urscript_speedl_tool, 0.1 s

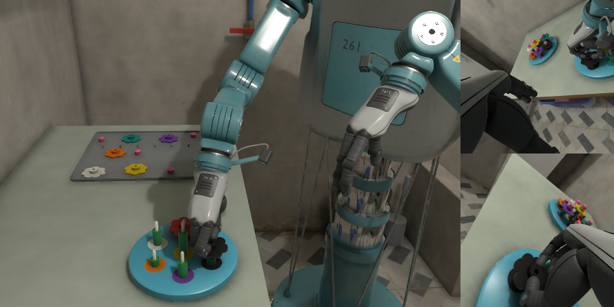R -28 457 543, 0 100 0, -32 0 -95, 9, tips 17 29 106, 18 61 108, 6 44 66. L 214 299 548, 0 100 0, 69 0 72, 96, tips 15 12 123, 21 -106 124, 4 -106 125. Base. Camera 1290, 1 44 90, 100 -2 0

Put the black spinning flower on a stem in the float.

speedl(in_tool([-0.006, 0.005, 0.021, 0.00, 0.00, 0.00]), a=5) # right
rq_move(238) # right
set_thumb([0.000, 0.000, 0.000]) # right
set_index([0.000, 0.000, 0.000]) # right
set_middle([0.000, 0.000, 0.000]) # right
speedl(in_tool([0.000, 0.000, 0.000, 0.00, 0.00, 0.00]), a=5) # left
rq_move(0) # left
set_thumb([0.000, 0.000, 0.000]) # left
set_index([0.000, 0.000, 0.000]) # left
set_middle([0.000, 0.000, 0.000]) # left
set_base([0.000, 0.000, 0.00])
